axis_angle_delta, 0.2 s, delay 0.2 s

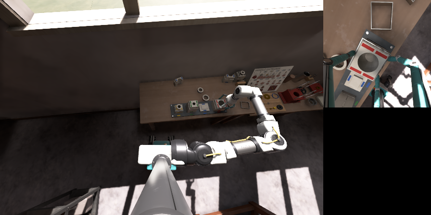R 433 -581 93, -1 0 -100, -99 -10 1, 94, tips 0 -79 198, 35 21 199, -35 21 199. Base. Camera 43 -12 1062, 36 1 -93, 1 -100 -1

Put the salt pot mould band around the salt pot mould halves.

position: 0.0 0.0 -0.6; rotation: -0.17 -0.51 -0.84 0.2; gripper: 7.9; thumb: 0.0 1.0 0.1; index: -0.2 -0.9 -0.2; middle: 0.2 -0.8 -0.1
base: 0.0 0.0 0.0
